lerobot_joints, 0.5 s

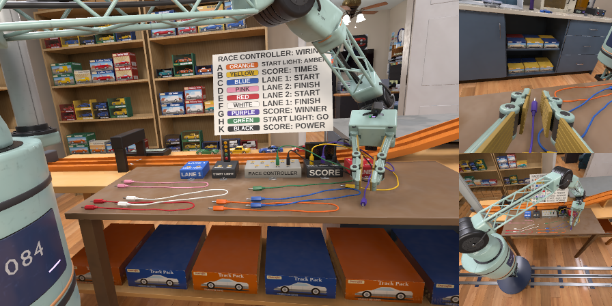R joints -38 78 53 -28 104 -23, 731 358 54, -31 -82 -47, -94 35 0, 20. Torso joints 200. Base. Camera 514 -308 303, -17 95 -25, 99 16 -7
{"j1.pos": -38.4, "j2.pos": 78.5, "j3.pos": 53.3, "j4.pos": -28.0, "j5.pos": 104.3, "j6.pos": -23.4, "grip.pos": 12, "t1.pos": 199.8, "forward.pos": 0.0, "left.pos": 0.0, "turn_left.pos": 0.0}

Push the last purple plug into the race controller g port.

{"j1.pos": -38.1, "j2.pos": 79.5, "j3.pos": 54.3, "j4.pos": -28.0, "j5.pos": 102.4, "j6.pos": -22.5, "grip.pos": 12, "t1.pos": 199.8, "forward.pos": -0.1, "left.pos": 0.0, "turn_left.pos": 0.0}
